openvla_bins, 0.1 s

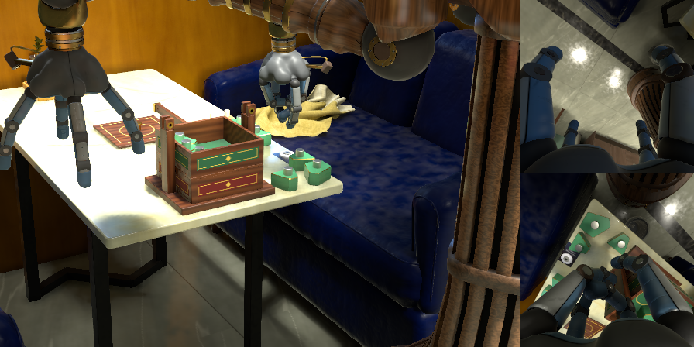R 65 -137 2176, 5 91 42, -92 21 -35, 0, tips 0 11 161, 22 0 179, 0 -25 113, -22 0 178. L -311 -35 1438, -2 92 39, -35 -37 86, 195, tips 0 110 179, 110 0 179, 0 -110 179, -110 0 179. Base. Camera 895, 2 -92 -39

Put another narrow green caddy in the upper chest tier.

136 136 151 131 147 126 0 128 129 126 128 128 128 128 128 128 128 128 128 128 128 128 128 128 128 255 128 128 128 128 128 128 128 128 128 128 128 128 128 128 128
